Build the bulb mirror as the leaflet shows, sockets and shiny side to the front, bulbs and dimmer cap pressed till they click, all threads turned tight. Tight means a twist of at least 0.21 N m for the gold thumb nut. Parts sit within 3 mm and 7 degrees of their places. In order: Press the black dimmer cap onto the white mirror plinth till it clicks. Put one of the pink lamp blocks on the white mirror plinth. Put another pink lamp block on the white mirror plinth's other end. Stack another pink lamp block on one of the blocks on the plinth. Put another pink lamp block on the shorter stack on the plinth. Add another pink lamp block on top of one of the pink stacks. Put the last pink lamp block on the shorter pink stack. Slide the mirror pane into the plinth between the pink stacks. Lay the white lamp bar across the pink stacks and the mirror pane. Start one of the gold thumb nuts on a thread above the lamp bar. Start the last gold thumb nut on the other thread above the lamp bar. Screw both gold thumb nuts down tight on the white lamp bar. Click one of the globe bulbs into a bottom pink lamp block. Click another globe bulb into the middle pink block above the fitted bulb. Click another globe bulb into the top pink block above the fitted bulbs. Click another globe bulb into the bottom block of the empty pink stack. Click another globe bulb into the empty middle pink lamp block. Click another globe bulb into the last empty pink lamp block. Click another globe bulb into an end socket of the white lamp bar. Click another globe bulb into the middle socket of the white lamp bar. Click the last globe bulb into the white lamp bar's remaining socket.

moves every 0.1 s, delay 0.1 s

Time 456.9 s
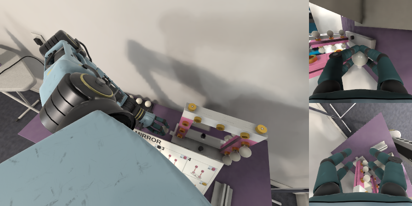C555 R618605243500600499415500447039t518473631i519528631m481527631r481473631e600562170 L509657316578553466451585520000t519504630i519492631m481479631r481519631e429561341 E552556

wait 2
L505505491
L510509483501499500500
L515513476
L516514474501498501500e512521501
L517513475501498501500i500512494m500512496r500487496e511521500
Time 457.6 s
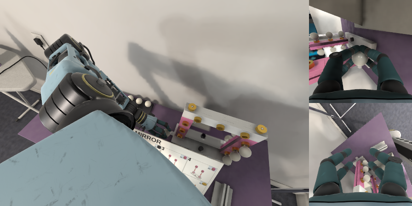C555 R618605243500600499415500447039t518473631i519528631m481527631r481473631e600562170 L512660311578553467451585521000t519504630i519492631m481479631r481519631e431565341 E552556

L517512478501498501500t500492496i500514493m500514495r500486495e511521499
L518510481502498500500t500491495i500515492m500515495r500484494
L519509485
L518507488501498500500
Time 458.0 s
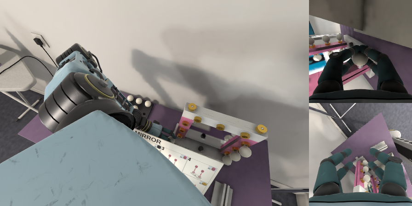C555 R618604244500600499415500447039t518473631i519528631m481527631r481473631e600562170 L518664304578554469450584520000t519504630i519492630m481479630r481519631e435572341 E552556

L516506491501498500500t499492496
L510503494t499495498i500510496m500510497r500489497
L505501496
hold
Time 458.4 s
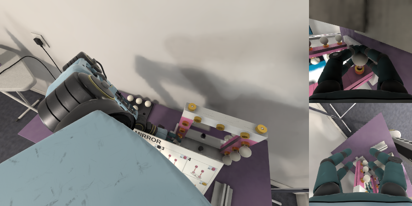C555 R618604244500600499415500447039t518473631i519528631m481527631r481473631e600562170 L523666301579554471450584520000t519503630i519492630m481479630r481519631e437578339 E552556

Li500511495
hold
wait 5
L500500501501499499500
L500500501503498499500
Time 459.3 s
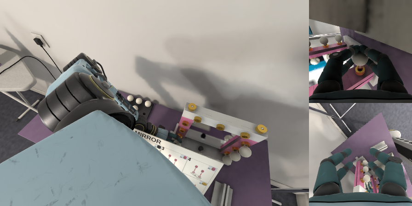C555 R618604244500600500415500447039t518473631i519528631m481527631r481473631e600562170 L524666300579554472450584520000t519504630i519492631m481479631r481520631e437578339 E552556

L501501502503497498500
L500501502503497499500
L501501503503496499500
L501500503503497499500
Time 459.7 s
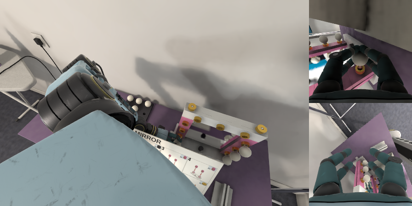C555 R618604244500600500415500447039t518473631i519528631m481527631r481473631e600562170 L525667301581554476450584522000t519504630i519492631m481479631r481520631e436579338 E552556

L502500503503497499500
L502500503502497499500
hold
hold
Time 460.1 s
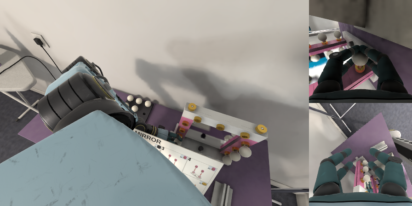C555 R618604244500600499415500447039t518473631i519528631m481527631r481473631e600562170 L525667302582554480450584522000t519504630i519492631m481479631r481520631e435580337 E552556

hold
L500500502t499492497i500513494m500513496r500486495
L502500505t499487493i500521488m500521492r500477490
L503500507t499485491i500525485m500525489r500474488
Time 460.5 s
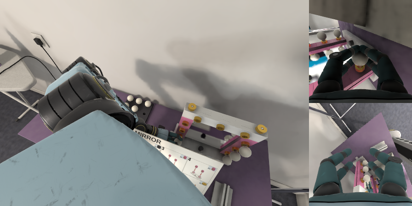C555 R618604244500600500415500447039t518473631i519528631m481527631r481473631e600562170 L526667303582554481450584522000t519504630i519492631m481479631r481520631e435581337 E552556

L503500507r500474488
L502500506m500526489
L503500507t499483490i500528482m500529487r500471486
L504500508t499481488i500531479m500532484r500468483
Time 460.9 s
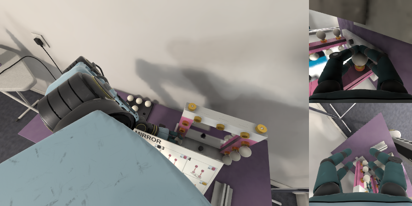C555 R618604244500600500415500447039t518473631i519528631m481527631r481473631e601562171 L526667305582554481450584522000t519503630i519492630m481479630r481518630e436581338 E552556

L504500509t499479486i500533476m500535481r500465480
hold
hold
Lt499480487
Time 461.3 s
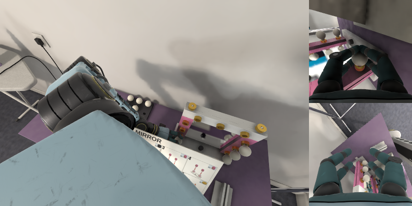C555 R618604244500600500415500447039t518473631i519528631m481527631r481473631e601562172 L527667305582554481450584522000t520502629i519492630m481479630r481518630e437581339 E552556

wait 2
L502500503
L499500499
L499500498
hold
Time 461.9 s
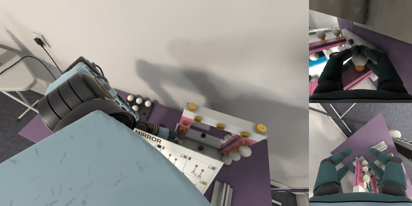C555 R618604244500600500415500447039t518473631i519528631m481527631r481473631e601562171 L527667305582554481450584522000t520502629i519493630m481479630r481518630e436581338 E552556

hold
hold
Li500533477m500534482r500466481
Lt499490493i500522486m500526489r500475488
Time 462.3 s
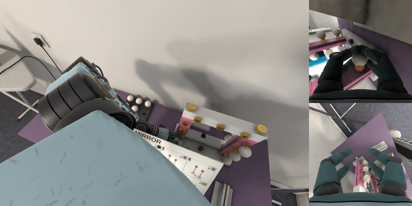C555 R618604244500600500415500447039t518473631i519528631m481527631r481473631e600562170 L526667304582553482450584522000t520502629i519493630m481479630r481518630e436581337 E552556

Lt499509500i500500497m500509497r500493497
Lt499522502i500483501m500496501r500507501
L500500500t499522502i500479501m500494501r500508501
Lt500517502i500479502m500494501r500509501
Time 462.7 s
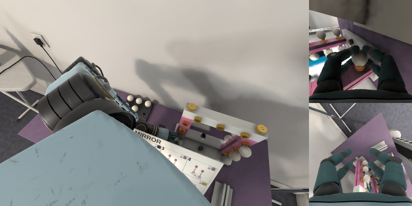C555 R618604244500600500415500447039t518473631i519528631m481527631r481473631e600562170 L526667304582554481450584522014t519516630i519486630m481477631r481521631e435581337 E552556

Lt500507500i500489500r500505500
Lt500502500i500497500m500499500r500502500
Li500501500
Lt500499500r500499500
hold
Li500501500
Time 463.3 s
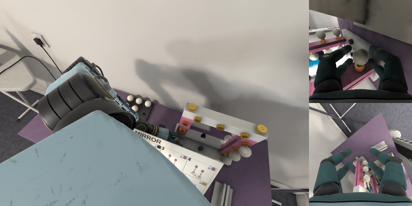C555 R618604244500600499415500447039t518473631i519528631m481527631r481473631e600562170 L526667304582554481450584522037t519526631i519473631m481473631r481527631e436581337 E552556

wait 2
L499500499504502499500t500495500i500505500m500505500r500495500
L498501499508505498500
Lt500495500i500505500m500505500r500495500
L499500500504503499500t500495500i500505500m500505500r500495500
Lt500495500i500504500m500505500r500495500
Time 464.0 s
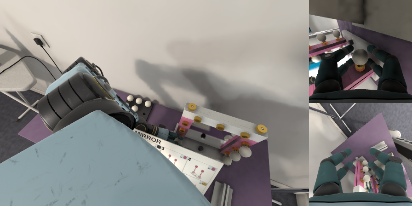C555 R618604244500600500415500447039t518473631i519528631m481527631r481473631e600562170 L526668304583553482452583528029t519522631i519477631m481477631r481523631e435581337 E552556

Lt500495500i500504500m500501500r500499500
Lt500495500i500504500m500500499r500501500
Lt500495500i500504500
Lt500495500i500504500
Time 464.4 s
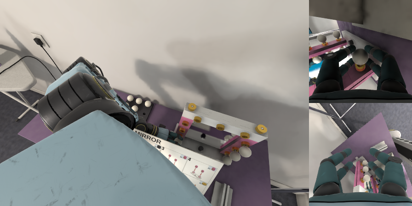C555 R618604244500600500415500447039t518473631i519528631m481527631r481473631e600562170 L526668304582553481453583530017t519516631i519482631m481478631r481521631e436581337 E552556

Lt500495500i500504500
Lt500494500i500505500m500500501
Lt500494500i500505500
Lt500494500i500505500
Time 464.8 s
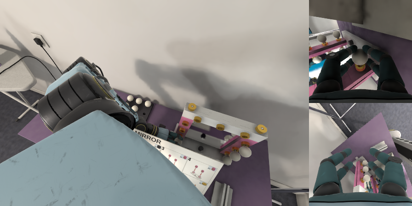C555 R618604244500600500415500447039t518473631i519528631m481527631r481473631e600562170 L526668304582553481453583530009t519511632i519486631m481477631r481522631e436581337 E552556

Li500506500
Lt500496499i500506499m500501499
Li500507499
Lt500495498i500505498m500505499r500496499
Lt499492496i500510495m500512497r500490497
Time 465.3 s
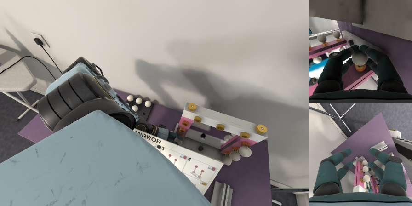C555 R618604244500600500415500447039t518473631i519528631m481527631r481473631e600562170 L526668304582553481453583530000t519506632i519490632m481477631r481522631e436581337 E552556

Lt499489494i500516492m500517494r500484494
Lt499489494i500517492m500518494r500483494
Li500516492
L499499499
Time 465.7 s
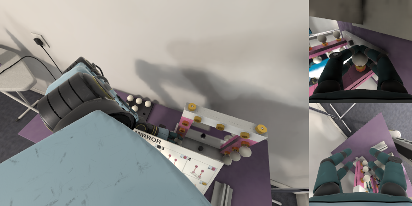C555 R618604244500600500415500447039t518473631i519528631m481527631r481473631e600562170 L526668304582553481453583530000t519504630i519492631m481479631r481519631e436581337 E552556

L498499497499500500500
L497498494498501501500t500492496i500513494m500515495r500487496
L496498493496502502500t500493497i500511495m500513496r500489497
L496497494495503502500
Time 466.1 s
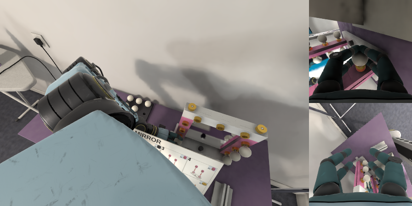C555 R618604244500600499415499447039t518473631i519528631m481527631r481473631e600562170 L526667303582553480453583530000t519504630i519492631m481479631r481519631e435581337 E552556

L496497495494503502500
L497498496494503502500
L497498496494503503500
L498498497495503503500
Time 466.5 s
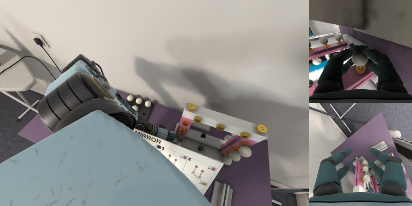C555 R618604244500600500415500447039t518473631i519528631m481527631r481473631e600562170 L524667301580554474452584526000t519504631i519492631m481479631r481520631e436579338 E552556

hold
hold
hold
L499500499
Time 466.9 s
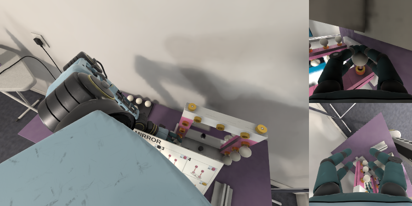C555 R618604244500600499415500447039t518473631i519528631m481527631r481473631e600562170 L524666301578555470450583523000t519504631i519492631m481479631r481520631e437578339 E552556

hold
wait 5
L500500500501499499500
L501500500502498499500
L501500500504497498500
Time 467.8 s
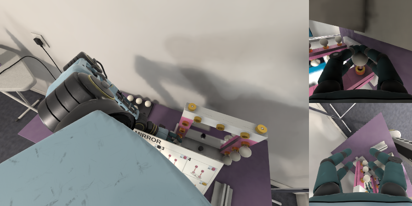C555 R618604243500600499415500447039t518473631i519528631m481527631r481473631e600562170 L524666301578555470450583523000t519504631i519492631m481479631r481520631e437578339 E552556

L501500501504497498500
L501501501504497498500
L502501502503497499500
L502501503503497499500
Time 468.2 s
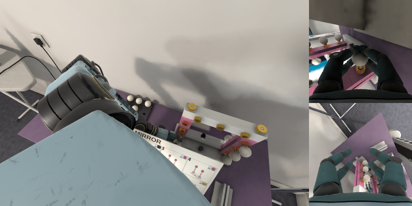C555 R618604244500600500415500447039t518473631i519528631m481527631r481473631e600562170 L525667301580554475451583525000t519504631i519492631m481479631r481520631e435579338 E552556

L502500504502497499500
hold
hold
L500500500
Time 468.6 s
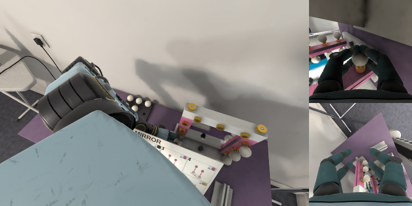C555 R618604244500600500415500447039t518473631i519528631m481527631r481473631e600562170 L525667303581554479451583526000t519504631i519492631m481479631r481520631e435580337 E552556

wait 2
L500500501
L501500503
L502500504
L502500504500499500500
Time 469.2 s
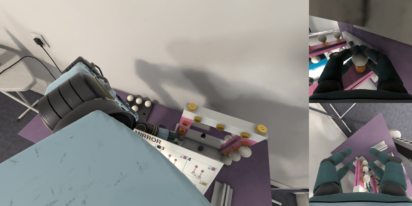C555 R618604244500600500415500447039t518473631i519528631m481527631r481473631e600562170 L526667303581554479451583526000t519504631i519492631m481479631r481520631e435581337 E552556

L501500503
L500500502
Lt499492496i500512494m500514495r500487495
Lt499491496i500514493m500516495r500486495
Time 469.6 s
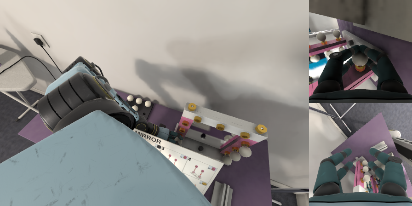C555 R618604244500600500415500447039t518473631i519528631m481527631r481473631e601562170 L526667304582554480451583526000t519504631i519492631m481479631r481519631e435581337 E552556

Lt499490495i500516492m500518494r500484494
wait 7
L501500502
L501500503
L502500504
L503500505
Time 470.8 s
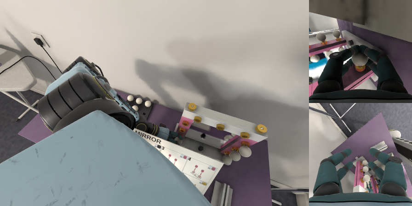C555 R618604244500600500415500447039t518473631i519528631m481527631r481473631e601562171 L527667304581554480451583525000t519504630i519492631m481479631r481519631e436581337 E552556

L503500506
L503500507
hold
L504500507
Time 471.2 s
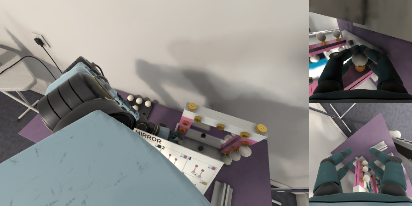C555 R618604244500600500415500447039t518473631i519528631m481527631r481473631e601562171 L527667305581554479451583525000t519504630i519492631m481479631r481519631e436581338 E552556

hold
hold
L504500508
hold
L504500509
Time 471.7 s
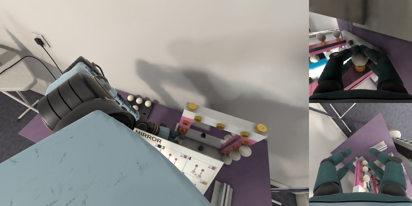C555 R618604244500600500415500447039t518473631i519528631m481527631r481473631e601562172 L527667305581554479451583526000t519504630i519492631m481479631r481519630e436581338 E552556

L505500509
hold
hold
L503500507
L502499505
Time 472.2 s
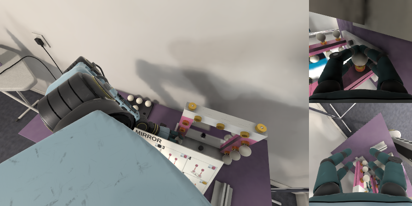C555 R618604244500600500415500447039t518473631i519528631m481527631r481473631e601562172 L527668306581554479451583526000t519504630i519492631m481479631r481519630e437581339 E552556

L500499502
L499499501
L499499500
hold
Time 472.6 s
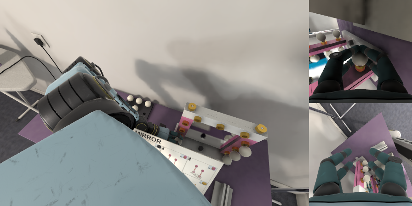C555 R618604244500600500415500447039t518473631i519528631m481527631r481473631e601562171 L526667304581554480451583525000t519504630i519492631m481479631r481519630e435581337 E552556

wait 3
L500500501i500515492m500517494
Lt499498498i500507496m500512496r500490497
Lt499512500i500493499m500502498r500500499
Lt499522501i500483501m500495500r500507501
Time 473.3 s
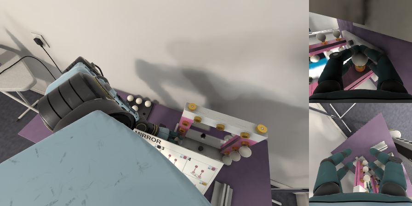C555 R618604244500600500415500447039t518473631i519528631m481527631r481473631e600562170 L526667304582554480451583525000t519504630i519492631m481479631r481519631e435581337 E552556

Lt500522501i500480501m500494500r500508500
Lt500515500i500482500
L499499499t500505500i500492500r500503500
Li500498500m500499500
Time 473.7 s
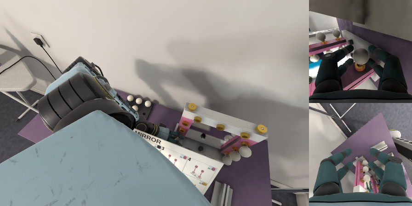C555 R618604244500600499415499447039t518473631i519528631m481527631r481473631e600562170 L527667304582554480451583525032t519525631i519477631m481475631r481525631e435581337 E552556

Lt500499500i500502500
Lt500499500
Li500501500
hold
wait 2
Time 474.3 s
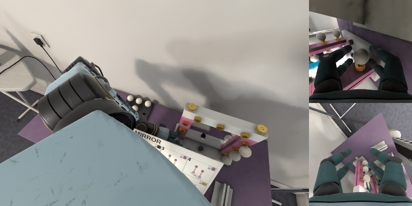C555 R618604244500600499415500447039t518473631i519528631m481527631r481473631e600562170 L526667304582554480451583525038t518527631i519473631m481473631r481527631e435581337 E552556

L498501499503502499500t500495500i500505500m500504500r500496500
L497501498505503499500
Lt500495500i500505500m500504500r500495500
Lt500495500i500505500m500504500r500496500
Lt500495500i500504500m500504500r500496500
